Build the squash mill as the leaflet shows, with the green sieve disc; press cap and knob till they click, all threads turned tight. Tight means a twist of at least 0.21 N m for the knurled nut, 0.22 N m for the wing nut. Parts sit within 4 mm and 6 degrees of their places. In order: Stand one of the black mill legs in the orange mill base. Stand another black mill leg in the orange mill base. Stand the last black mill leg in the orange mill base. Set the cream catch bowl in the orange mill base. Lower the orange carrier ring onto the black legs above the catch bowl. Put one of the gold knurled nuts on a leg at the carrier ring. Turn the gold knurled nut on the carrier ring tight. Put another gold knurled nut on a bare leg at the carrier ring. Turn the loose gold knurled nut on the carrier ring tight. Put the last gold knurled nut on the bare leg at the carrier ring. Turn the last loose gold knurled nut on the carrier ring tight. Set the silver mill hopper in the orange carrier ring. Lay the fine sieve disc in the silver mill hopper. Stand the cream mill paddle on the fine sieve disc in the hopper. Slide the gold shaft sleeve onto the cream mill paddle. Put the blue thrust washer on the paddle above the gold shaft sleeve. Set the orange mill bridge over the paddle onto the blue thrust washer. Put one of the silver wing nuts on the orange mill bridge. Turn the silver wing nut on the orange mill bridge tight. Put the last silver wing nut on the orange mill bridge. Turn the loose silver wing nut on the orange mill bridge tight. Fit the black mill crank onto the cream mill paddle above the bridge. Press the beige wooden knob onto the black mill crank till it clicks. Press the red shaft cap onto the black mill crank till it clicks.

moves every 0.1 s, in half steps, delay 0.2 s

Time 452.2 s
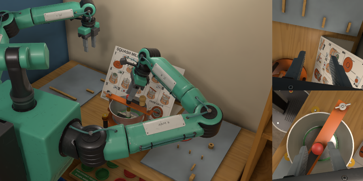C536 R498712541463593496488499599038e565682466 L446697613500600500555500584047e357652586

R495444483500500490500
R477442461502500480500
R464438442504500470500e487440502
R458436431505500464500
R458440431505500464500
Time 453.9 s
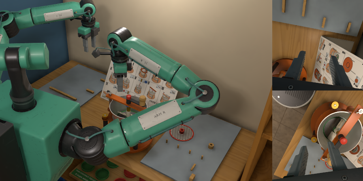C536 R488688520500600500488500599038e559659467 L446697613500600500555500584047e358652586

R496500497
hold
hold
hold
hold
hold
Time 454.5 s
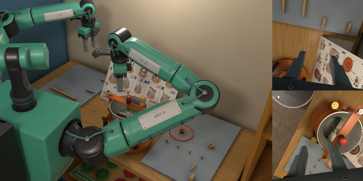C536 R488688520500600500488500599038e559659468 L446697613500600500555500584047e358652586

hold
hold
hold
hold
hold
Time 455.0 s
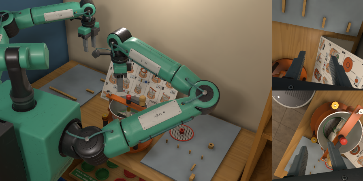C536 R488688520500600500488500599038e559659468 L446697613500600500555500584047e358652586

done
